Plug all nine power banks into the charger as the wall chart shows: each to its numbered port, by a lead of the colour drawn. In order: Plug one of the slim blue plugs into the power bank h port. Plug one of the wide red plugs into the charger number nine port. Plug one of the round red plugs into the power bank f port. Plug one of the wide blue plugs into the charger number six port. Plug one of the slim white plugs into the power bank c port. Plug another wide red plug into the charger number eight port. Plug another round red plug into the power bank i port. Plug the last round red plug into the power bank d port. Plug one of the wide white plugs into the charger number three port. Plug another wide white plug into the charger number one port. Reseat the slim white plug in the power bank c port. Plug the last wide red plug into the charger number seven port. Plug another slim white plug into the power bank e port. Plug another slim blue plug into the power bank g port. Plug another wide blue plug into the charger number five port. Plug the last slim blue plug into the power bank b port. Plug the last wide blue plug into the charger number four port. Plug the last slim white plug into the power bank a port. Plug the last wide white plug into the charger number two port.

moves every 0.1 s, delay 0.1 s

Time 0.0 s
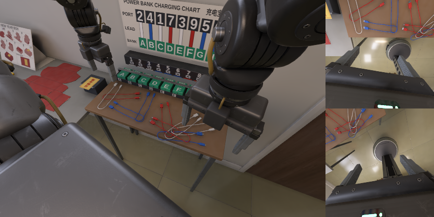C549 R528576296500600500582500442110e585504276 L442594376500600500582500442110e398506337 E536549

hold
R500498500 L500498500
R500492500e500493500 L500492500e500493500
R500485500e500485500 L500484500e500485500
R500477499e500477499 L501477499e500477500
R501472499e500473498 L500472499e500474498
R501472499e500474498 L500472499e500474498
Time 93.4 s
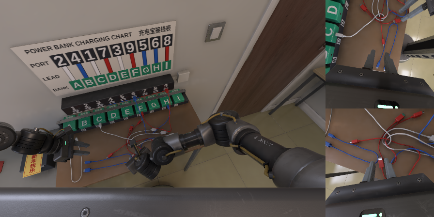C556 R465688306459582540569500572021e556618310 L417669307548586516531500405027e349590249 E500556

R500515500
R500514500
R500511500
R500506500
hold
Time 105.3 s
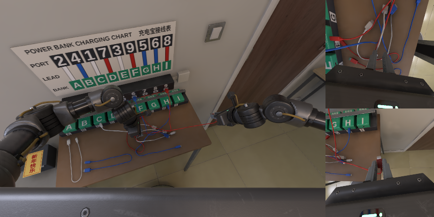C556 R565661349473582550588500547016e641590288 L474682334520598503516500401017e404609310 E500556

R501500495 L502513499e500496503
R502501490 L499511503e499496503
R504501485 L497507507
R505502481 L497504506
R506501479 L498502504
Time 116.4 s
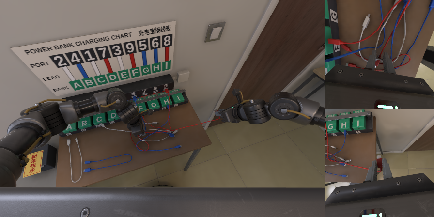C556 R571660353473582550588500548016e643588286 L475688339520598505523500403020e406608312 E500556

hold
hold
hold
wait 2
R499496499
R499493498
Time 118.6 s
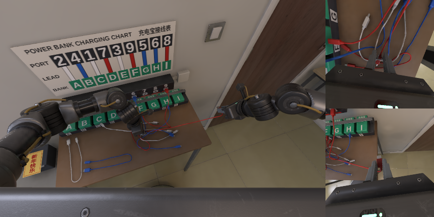C556 R571651352473582550588500548016e645583287 L475688339520598505523500403020e406608312 E500556

R504496500
R504496500
R504497500
R502498500
hold
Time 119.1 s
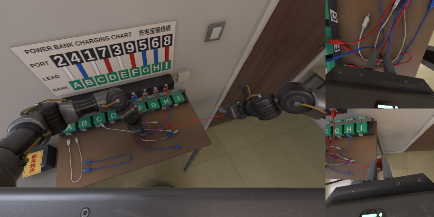C556 R572650351473582550588500548016e646581286 L475688339520598505523500403020e406608312 E500556

hold
L499500500
hold
hold
hold
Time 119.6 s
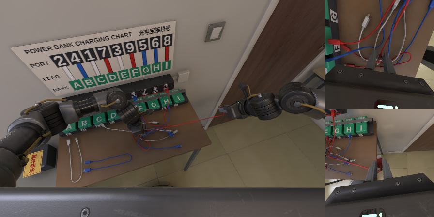C556 R572650351473582550588500548016e646581286 L475688339520598505523500403020e406608312 E500556

hold
hold
hold
hold
R502499500
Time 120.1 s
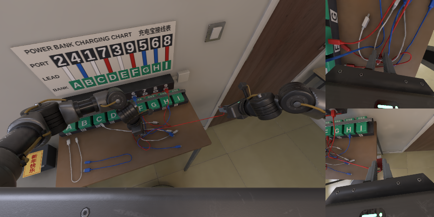C556 R572650352473582550588500547016e646581286 L475688339520598505523500403020e406608312 E500556

R504498500
R505496500
R506496500
R506496500
R505497500
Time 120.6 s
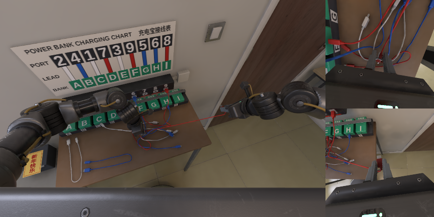C556 R574649352473582550588500548016e647580285 L476688339520598505523500403020e406608312 E500556

R504497500
hold
hold
hold
hold
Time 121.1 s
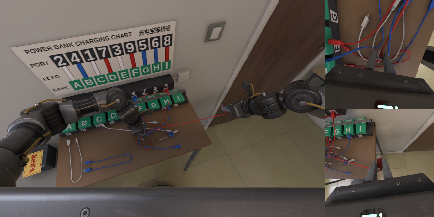C556 R575648352473582550588500548016e647580285 L476688339521598505523500403020e406608312 E500556

hold
hold
hold
hold
hold
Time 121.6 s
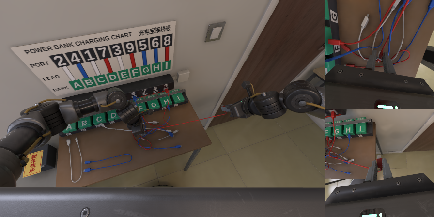C556 R575648352473582550588500548016e647580285 L476688339521598505523500403020e406608312 E500556

hold
hold
hold
hold
hold
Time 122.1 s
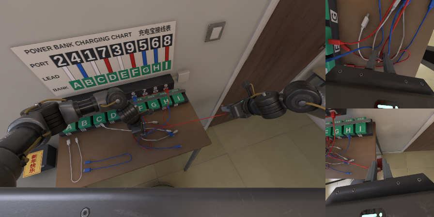C556 R575648352473582550588500548016e647580285 L476688339521598505523500403020e406608312 E500556

hold
hold
R502498500
R503497501
R505496502
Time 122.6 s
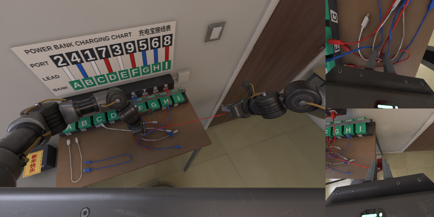C556 R575648352473582550588500548016e647580285 L476688339520598505523500403020e406608312 E500556

R505496502
R505496501
R504497501
hold
hold
